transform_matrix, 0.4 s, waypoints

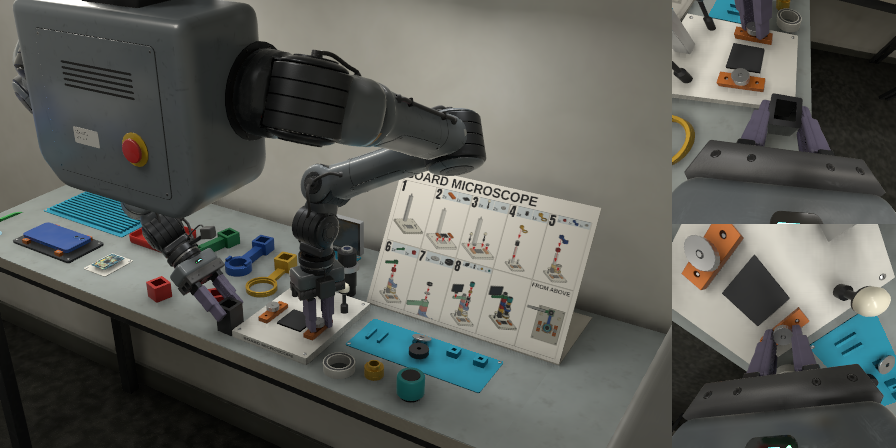R 315 -54 36, 0 0 -100, 86 -51 0, 24. L 250 123 45, -3 -78 -62, -100 4 0, 40. Base. Camera -789 -844 914, 74 50 -44, 55 -83 -2
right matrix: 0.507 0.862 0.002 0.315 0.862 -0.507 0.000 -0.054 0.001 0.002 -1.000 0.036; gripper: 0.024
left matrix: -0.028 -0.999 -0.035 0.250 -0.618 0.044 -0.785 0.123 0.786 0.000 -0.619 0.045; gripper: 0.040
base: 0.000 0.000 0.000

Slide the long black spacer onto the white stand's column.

right matrix: 0.990 0.144 0.001 0.313 0.144 -0.990 -0.002 -0.050 0.001 0.002 -1.000 0.036; gripper: 0.011
left matrix: -0.029 -0.999 -0.034 0.250 -0.618 0.044 -0.785 0.122 0.786 -0.002 -0.619 0.044; gripper: 0.029
